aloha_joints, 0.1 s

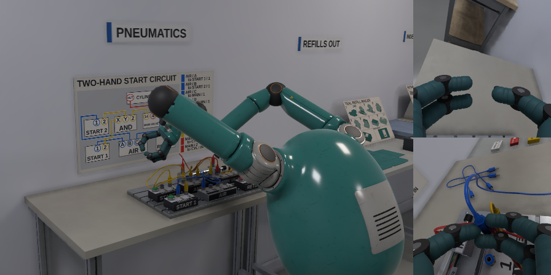R joints 146 22 -117 90 91 -102 -104, 541 -85 970, 43 -74 -52, -90 -31 -30, 0, tips 0 -10 131, 12 11 132, -12 -2 127. L joints 160 79 -123 125 -101 112 70, 458 388 1075, 24 78 -57, 93 -2 37, 21, tips 0 20 130, 12 -19 131, -12 -18 130. Torso joints 393. Base. Camera -800 1150 1489, 75 -62 -24, -63 -77 2
[2.785, 1.385, -2.142, 2.184, -1.756, 1.956, 1.221, 0.17, 0.000, 0.020, 0.130, 0.012, -0.019, 0.131, -0.012, -0.018, 0.130, 2.549, 0.378, -2.038, 1.568, 1.592, -1.775, -1.822, 0.00, 0.000, -0.010, 0.131, 0.012, 0.011, 0.132, -0.012, -0.002, 0.127, 0.393, 0.000, 0.000, 0.000]

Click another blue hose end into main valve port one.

[2.785, 1.386, -2.142, 2.184, -1.757, 1.956, 1.221, 0.17, 0.000, 0.020, 0.130, 0.012, -0.019, 0.131, -0.012, -0.018, 0.130, 2.547, 0.359, -2.045, 1.556, 1.584, -1.782, -1.811, 0.00, 0.000, -0.001, 0.125, 0.012, -0.004, 0.123, -0.012, -0.003, 0.126, 0.393, 0.000, 0.000, 0.000]
